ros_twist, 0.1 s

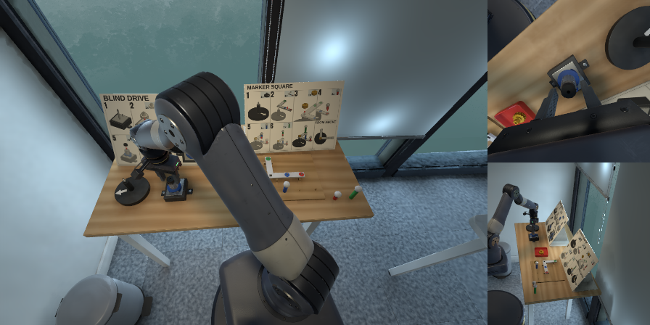R 474 296 99, 0 0 -100, 44 90 0, 46. Head -14 52. Camera 14 136 719, 60 -15 -79, -24 -97 0

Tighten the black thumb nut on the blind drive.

twist: {linear: {x: -0.003, y: -0.004, z: 0.095}, angular: {x: 0.00, y: 0.00, z: 0.00}}
gripper: {position: 0.050}
head: {pan: 0.00, tilt: 0.00}
